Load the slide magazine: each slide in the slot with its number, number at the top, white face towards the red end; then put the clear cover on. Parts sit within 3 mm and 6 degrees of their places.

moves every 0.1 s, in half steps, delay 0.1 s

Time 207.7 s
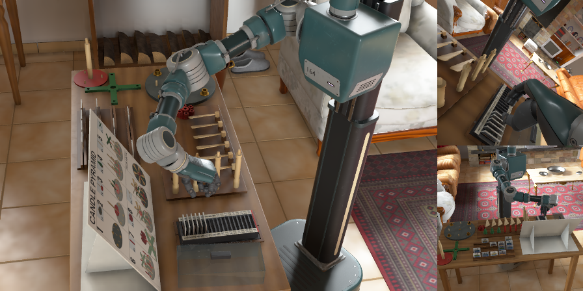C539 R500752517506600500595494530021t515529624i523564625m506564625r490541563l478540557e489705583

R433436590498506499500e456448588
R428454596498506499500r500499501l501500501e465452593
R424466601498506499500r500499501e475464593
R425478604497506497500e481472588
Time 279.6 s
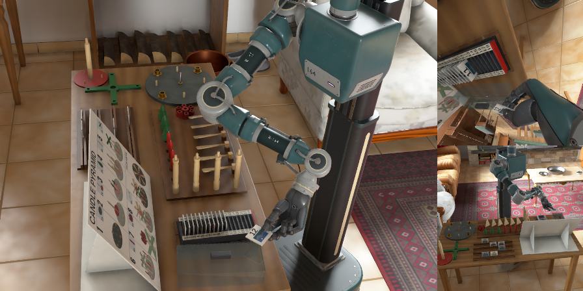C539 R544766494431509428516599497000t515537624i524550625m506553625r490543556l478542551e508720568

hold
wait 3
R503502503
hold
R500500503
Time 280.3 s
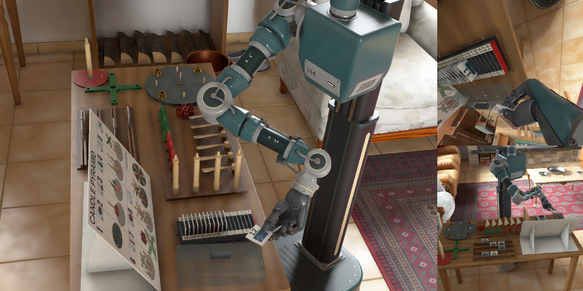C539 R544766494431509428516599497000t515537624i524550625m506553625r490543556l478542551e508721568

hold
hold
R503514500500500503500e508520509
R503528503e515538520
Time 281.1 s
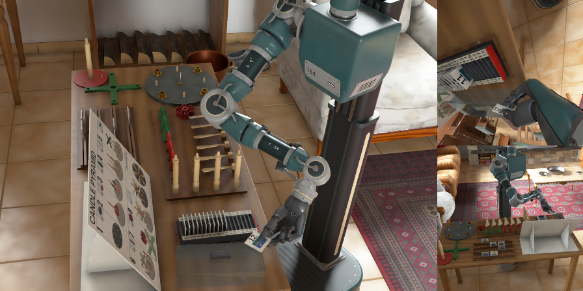C539 R544773494431508428514599497000t515537624i524550625m506553625r490543556l478542551e512730573

R504510501e507518514
Re505516512
R500502500
hold
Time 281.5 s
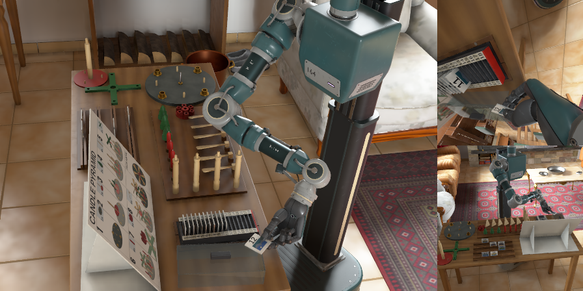C539 R544775494431508428514599497000t515537624i524550625m506553625r490543556l478542551e514734576

hold
R502500501
hold
hold
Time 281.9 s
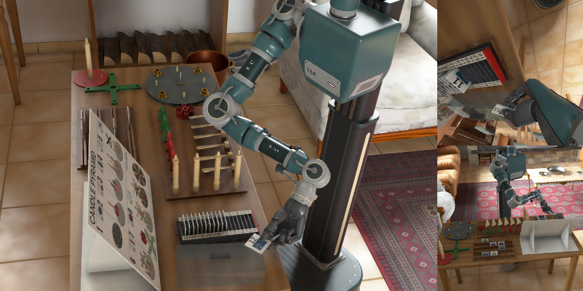C539 R544775494431508428514599497000t515537624i524550625m506553625r490543556l478542551e514734576

Rt501505499i499498500m500499500
Rt501500500i500499500m500499500
Rt500499500i500501500m500501500
Rt500498500i501504501m500502500
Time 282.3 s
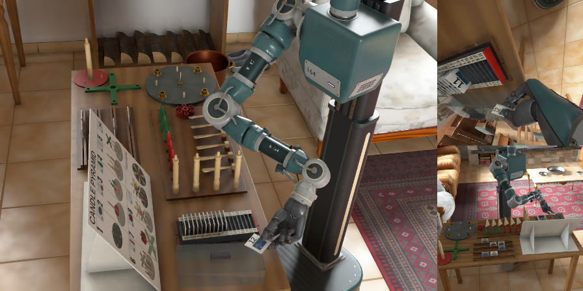C539 R544775494431508428514599497001t515536624i524551626m506553625r490543556l478542551e514734576

Rt500498500i501505501m500503500
Rt500497500i500503500m500503500
Rt500492500i500511500m500509500r500498504l501498503
Rt500487500i500515499m500514500l500499503
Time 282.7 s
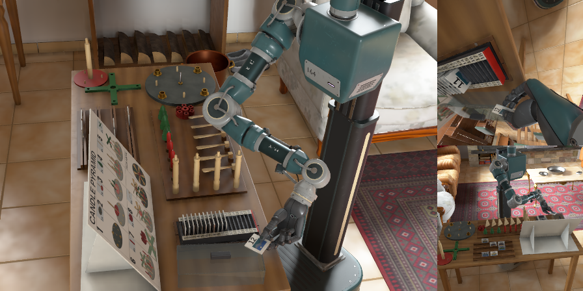C539 R544775494431508428514599497008t515533624i524555626m506557625r490543556l478542551e514734577

Rt500484500i500521500m500517500r500498507l500499503
Rt500483500i499518499m500518500r500500504l501497504
Rt500483500i499517500m500517500r500500504l501498504
Rt500490500m500515500l501499503
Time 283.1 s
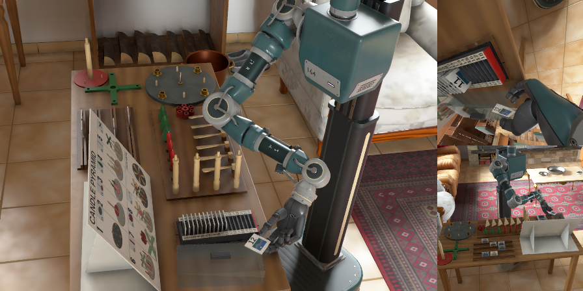C539 R544774494431507428514599496047t515514625i524578626m506574625r490541562l478539556e514734576

Rt500496500m500515500r500500502
Rm500514499r500500502l501500502
Rm500514499
Ri500501499m500514498r500499501l500500501
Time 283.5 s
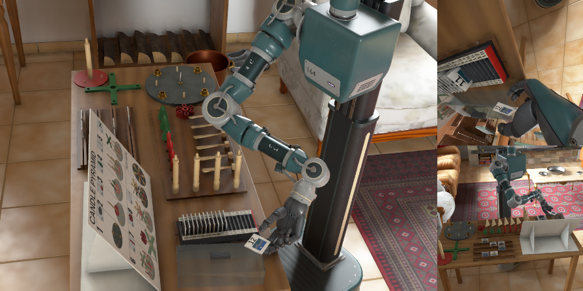C539 R543774494431507428514599496061t515507625i524586626m506581626r490541565l479539559e513734576

Rm500515498
Ri500500499m500515498
Ri500499500m500515498
Rm500515498
R511510509m499516498
R517510514
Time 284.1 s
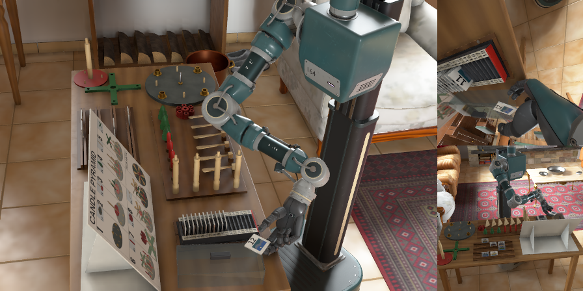C539 R543773494431507428515599496063t515507625i524587625m507583625r490540566l479539559e513734576

R525508523m500515498
R534506531
R534494531503500500500m501513498
R525472523503502500500m501509499
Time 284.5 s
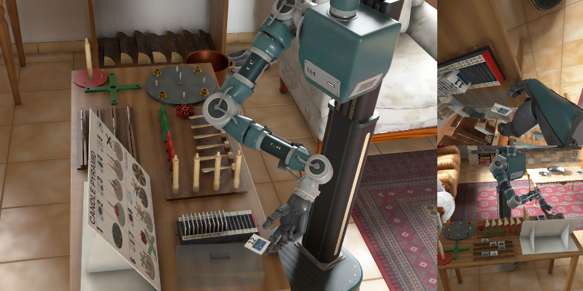C539 R547773497431508428515599496066t515507625i524586625m505590625r490540566l479539559e514735577

R514456511505510488500
R509450502510524472500m500493501e527522505
R504456495513534459500m500489502
R501464493514536455500m500489501e526508488
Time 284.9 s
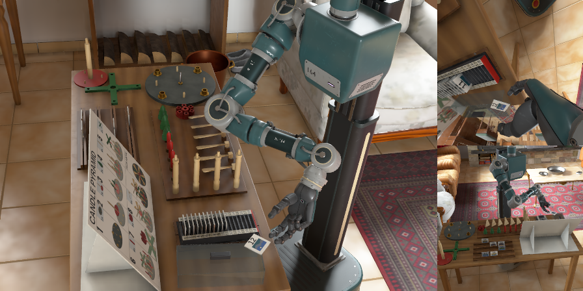C539 R550766500427518434525597499069t515507625i524586625m506597624r490540566l479539559e517737577

R495470488513536453500e499478473
R491476485511536452500e480462468
R491480485511536452500e469454472
R490482487510534454500e464452481
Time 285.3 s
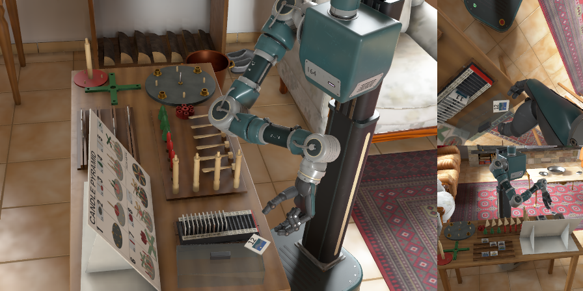C539 R548761499425550457556583498064t515507625i524586625m506586625r490540566l479539559e518735573

R487482487508534452500e459452490
R485486487507536451500e456454497
R485490487507536451500e464470506
R486492486507536451500e483496514
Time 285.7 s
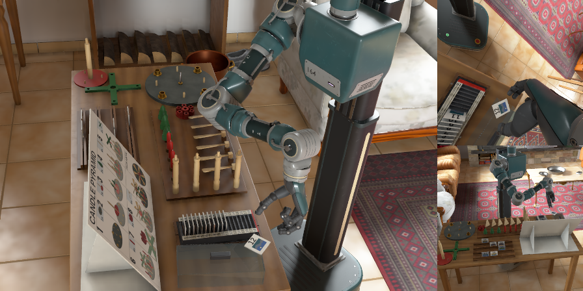C539 R546759497439576479579560486064t515507625i524586625m506586625r490540566l479539559e510725570

R486496486505534450500
R485500487502534450500
R482504488503536453500
R482510488503536453500
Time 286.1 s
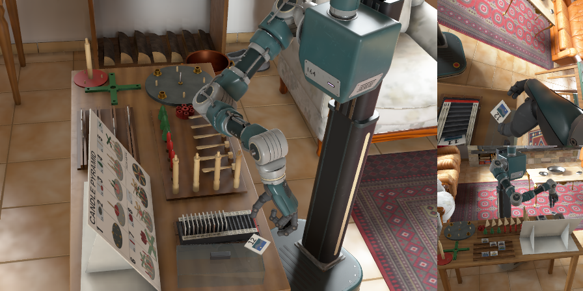C539 R544758494467594495589530467064t515507625i524586625m506586625r490540566l479539559e508727574

R483518486500530456500
R482528488500524466500
R488530490498514480500
R495526493499506492500
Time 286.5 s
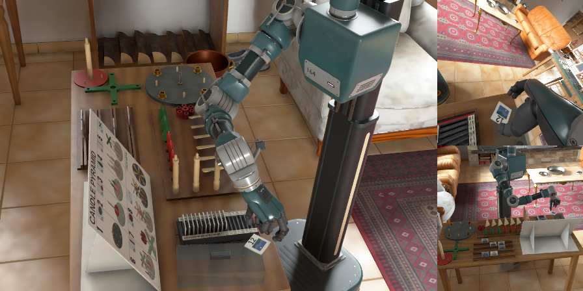C539 R541762492497600500585503447064t515507625i524586625m506586625r490540566l479539559e510733579

R500518497
hold
hold
hold
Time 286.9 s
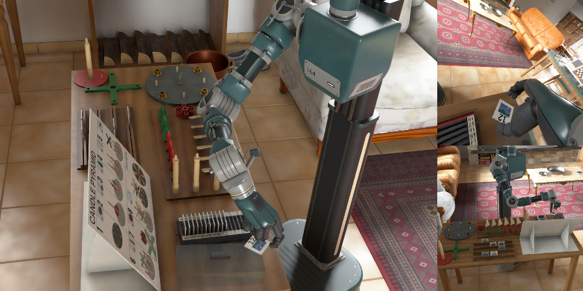C539 R540766491501600500584500445064t515507625i524586625m506586625r490540566l479539559e511734580

hold
hold
R501500498e486488499
Re463464501
R500498500e446446502
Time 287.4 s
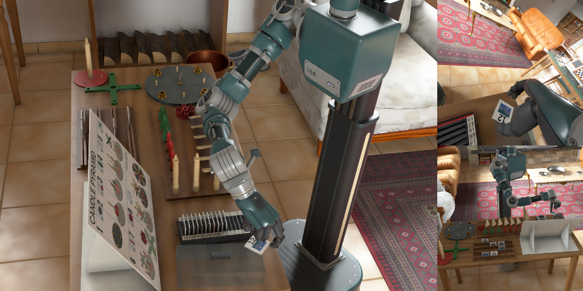C539 R540766490500600500584500445064t515507625i524586625m506586625r490540566l479539559e510734580

R497498500e445436501
Re449432496
Re455430494
R500498500499502502500e462430492
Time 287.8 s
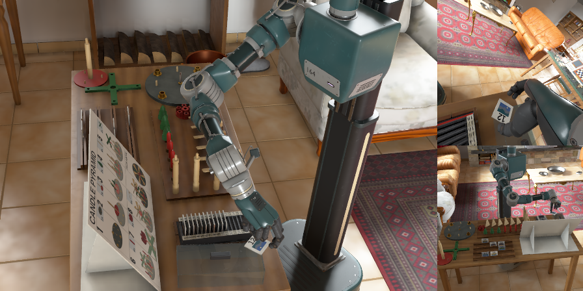C539 R540766490500600501584500446064t515507625i524586625m506586625r490540566l479539559e499721580

Re468426489
R501498498e474424484
R501498498498500499500e481426482
Re488428480
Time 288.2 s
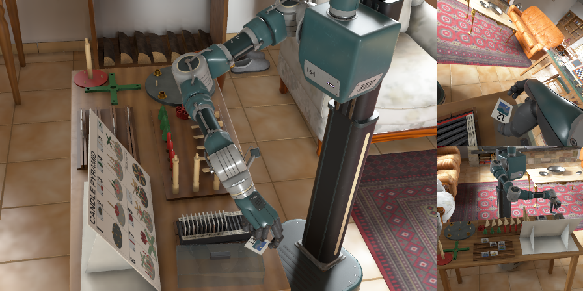C539 R540766490499600500584501445064t515507625i524586625m506586625r490540566l479539559e492705577

Re494428479
R501498498e498442483
Re502470488
hold
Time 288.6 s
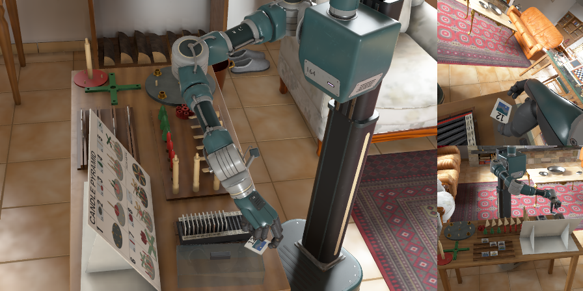C539 R540766490500600500584500445064t515507625i524586625m506586625r490540566l479539559e490691573

hold
R503510503500498500500
R504522501500496500500
R504528501500496500500
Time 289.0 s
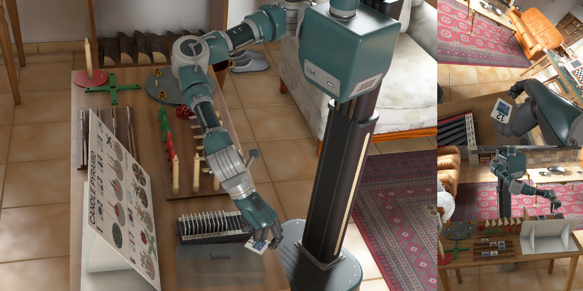C539 R540767490500600500584500446064t515507625i524586625m506586625r490540566l479539559e490690573

R503524500
R503518500
R503510500
R502504501
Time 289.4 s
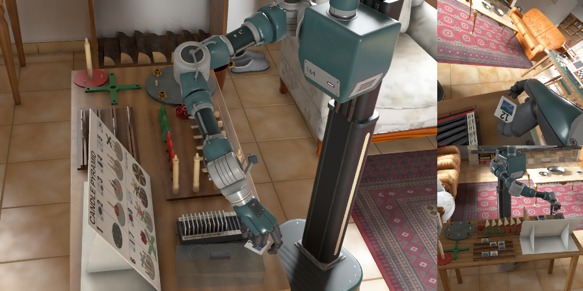C539 R540772490500600500585500447064t515507625i524586625m506586625r490540566l479539559e491694572

R502502501
hold
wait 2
Rt500503499i500494500m500495500
hold
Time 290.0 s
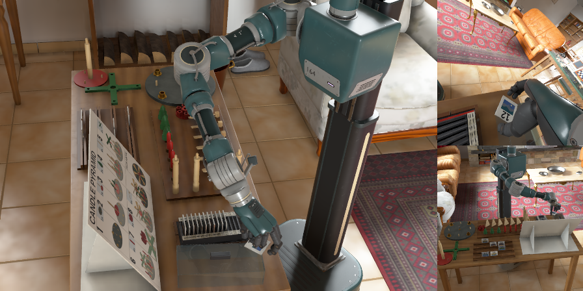C539 R540772490500600500585500447064t515507625i524586625m506586625r490540566l479539559e492695573

Rt500504500i500495500m500495500
Rt500505500i500495500m500495500
Rt500505500i500495500m500495500
Rt500504500i500495500m500495500
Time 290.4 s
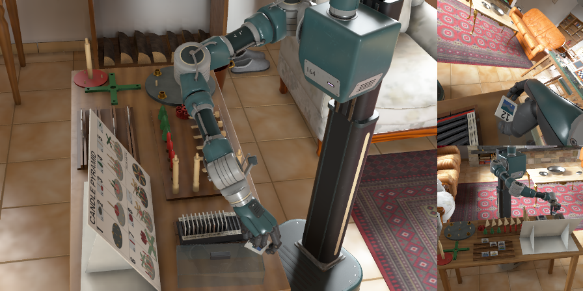C539 R540772490500600500585500447053t515512624i524579625m506580625r490540566l479539559e492695573

Rt500504500i500496500m500495500
Rt500499500i500501500m500495500
Rt500504500i500499500m500499500
Rt501508499i500497499m500499499r500500497l501501498
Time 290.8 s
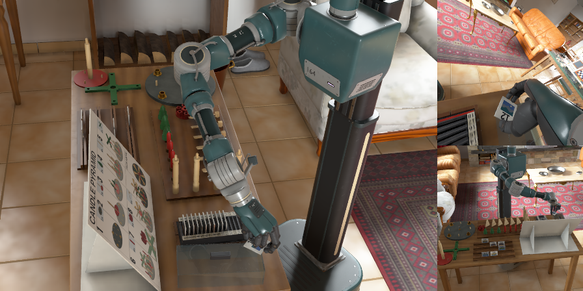C539 R540772490500600500585500447047t515513624i524576625m506575625r490540566l479539559e492695573

Rt501509499
Rt500508499i500496500m500497499r500500497l501500497
Rr500500497l500500498
Rt500507500m500496500l500500498
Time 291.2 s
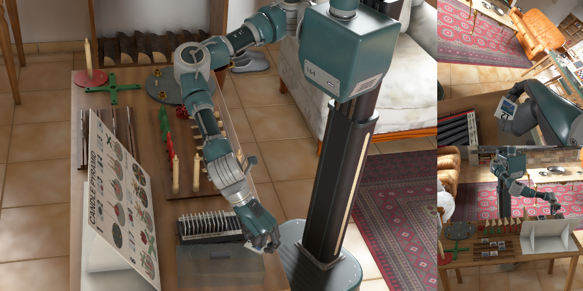C539 R540772490500600500585500447045t515516624i524575625m506576625r490540563l479539556e492695573

Rr500500497l500501498
hold
Rr500501498l500501498
hold
hold
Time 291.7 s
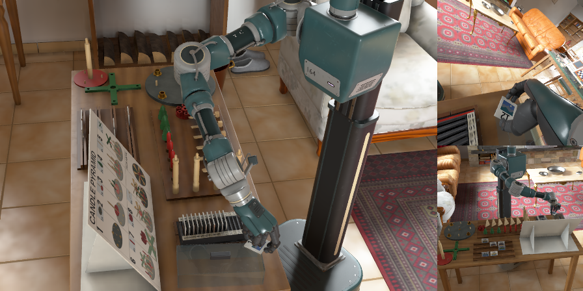C539 R540772490500600500585500447044t515516624i524575625m506575625r490541559l478540553e492695573

R503498500r500501498l500501499
R503494500
R503490500
R502486501500502500500t500506499i499496499m500496499r500501500
R500486500500512500500m500495499
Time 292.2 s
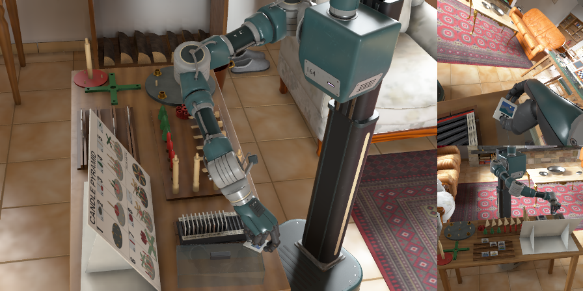C539 R540771490500600500585500447038t515520624i524572625m506573625r490542557l478541552e491694573

R501490498500528500500i500497500e491466505
R500494497497544500500t500504499i500498500
R500496497497554500500t500498501i501502501m500501501r500498505l501498504
R501496498498552499500t500501501i500497501m500497501r500498508l501498507
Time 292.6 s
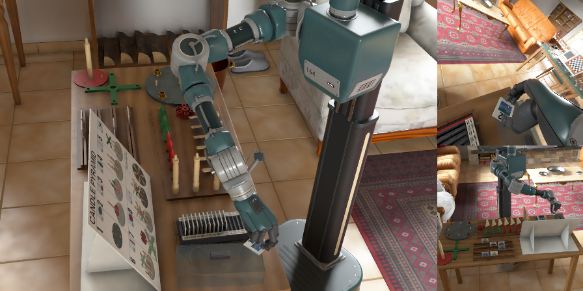C539 R540769490500600500574500432028t515525623i523568625m506569624r490542558l478541552e490687573

R504498498498540499500
R504498498498522499500t500504500i500495500m500495500r500500504
Rt500504500i500494500m500495500
R502500501t500504500i500494500m500495500
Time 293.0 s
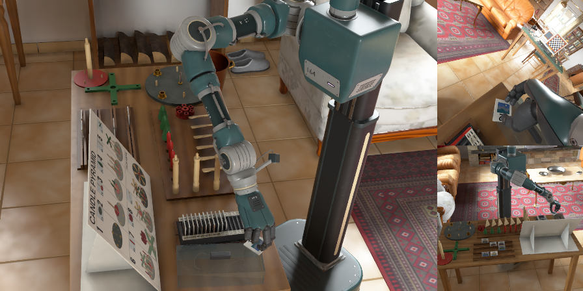C539 R540769490501600499552499415024t515526624i523565626m506566625r490540566l479539559e492674569

Rt500504500i500494500m500495500
Rt500504500i500494500m500495500
Rt500504500i500494500m500495500
Rt500504500i500494499m500495500
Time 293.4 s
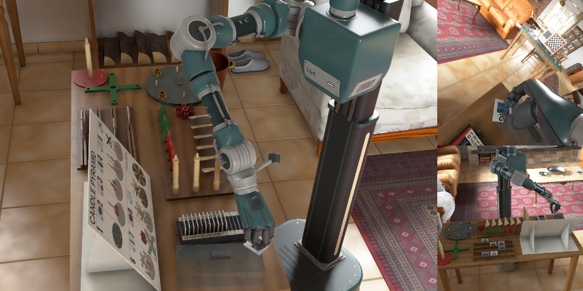C539 R540769490501600499551499414012t515531624i524558626m506559625r490540566l479539559e492674569

Rt500504500i500494499m500495500
Rt500504500m500495500
Rt500497500i500509500m500507500
R504498501500494500500t499491500i500515501m500514500
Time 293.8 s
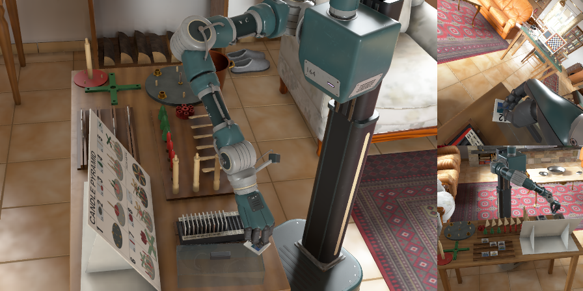C539 R540769490501600499551499414001t516536624i524551625m506553626r490540566l479539559e492674569

R505498504500490500500t499485500i500517501m500518500e489530514
R505500504502486501500t500483500i500518500m500518500e486542520
R503500505502482501500t500482500i500519499m500518500
R503498505502480501500t500485500i500516500m500514500
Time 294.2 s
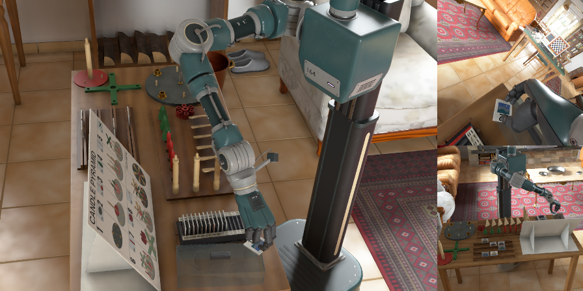C539 R540768490501600499557499418033t515522624i524570626m506572625r490540566l479539559e490678571

R505498504500478500500t500491500
R503498503500478500500i500504500
R505498504502480501500
R503498503502482501500
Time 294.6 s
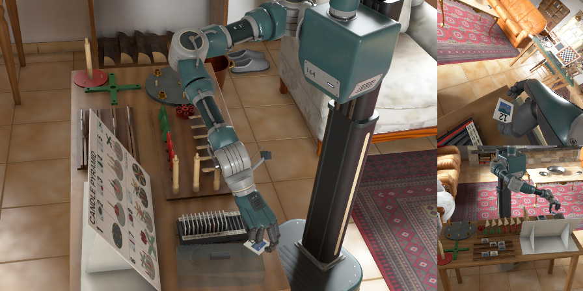C539 R540768491501600499569499427062t515508624i524586626m506585625r490540566l479539559e489685574

R504498501500486500500
R503500503500490500500
hold
R503500500502498501500
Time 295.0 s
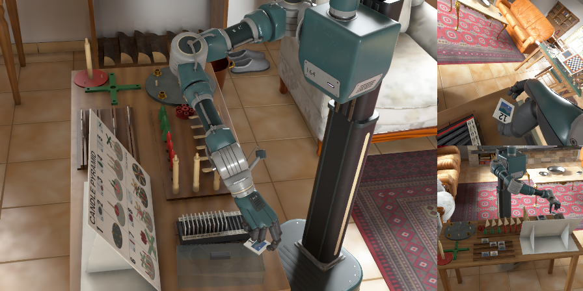C539 R540768491500600500576499435063t515508624i524586626m506585625r490540566l479539559e489689575

hold
R503498500500498500500
hold
hold
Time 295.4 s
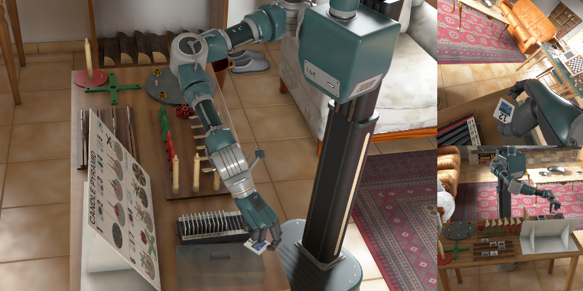C539 R540768491500600500577500436063t515508624i524586626m506585625r490540566l479539559e489689574

R504512501
R506520499500498500500
R506524499
R501518498e506508492
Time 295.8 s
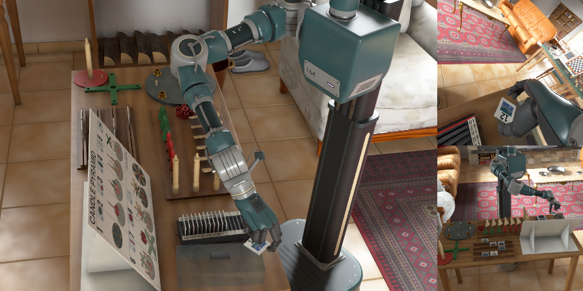C539 R541770491500600500577500437063t515508624i524586626m506585625r490540566l479539559e490691574

R502512501e504502495
R503506500e503504497
R502504501e501506498
Re501504498
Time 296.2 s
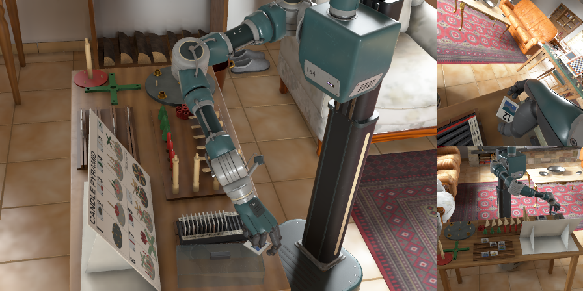C539 R541773491500600500578500437063t515508624i524586626m506585625r490540566l479539559e490692573

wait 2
R503500500
hold
Rt500504500i500498500m500497500
Rt500506500i500495500m500495500
Rm500495500
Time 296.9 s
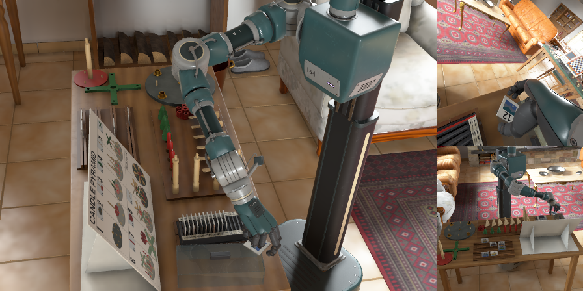C539 R541773491500600500578500437062t515508624i524586625m506585625r490540566l479539559e490692573

Rt500505500i500495500m500495500
Rt500504500i500495500m500495500
Rt500504500i500495500m500495500
Rt500499500i500495500m500498500
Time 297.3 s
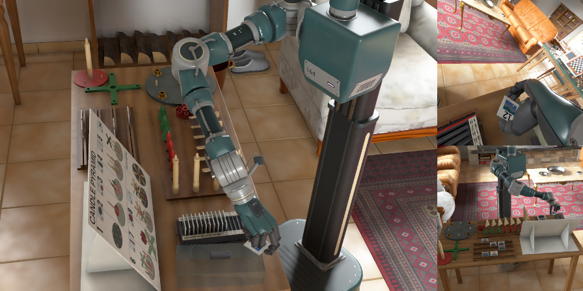C539 R541773491500600500578500437049t515515624i524579626m506578626r490540566l479539559e490692573

Rt500501500i500499500
Rt500506499i500499499m500498499r500500499
Rt501509499i500498500m500496499r500500497l500500497
hold
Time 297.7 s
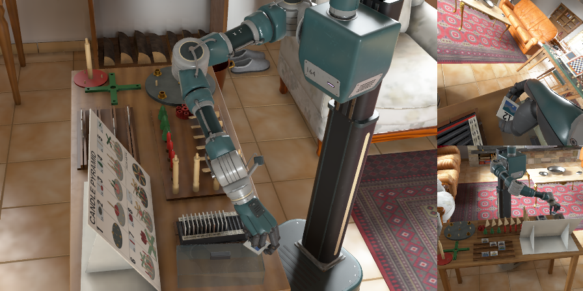C539 R541773491500600500578500437048t515514624i524577625m506577626r490540566l479539559e490692573

Ri499496500m500495499r500500497
Rr500500497l501501498
Rr500500497l501501498
hold
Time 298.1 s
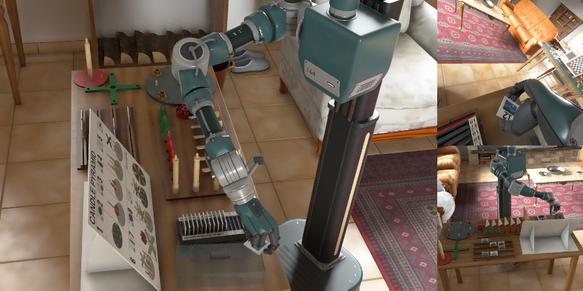C539 R541773491500600500578500437046t515515624i524577626m506576625r490540562l479540556e490692573

Rt500507499m500496499r500500497l500500498
hold
hold
R503496500r499501499l500501499
R503494500
